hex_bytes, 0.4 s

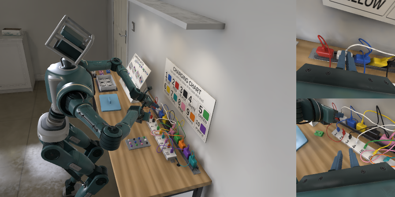R 29 798 1174, 27 67 69, 93 0 -36, 21. L 118 840 1400, 77 59 25, 31 0 -95, 6. Base. Camera 910, 3 49 87, 100 -6 0

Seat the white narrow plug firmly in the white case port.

800800800800800800CE984D7F87CF7FC7F37EED72800800800
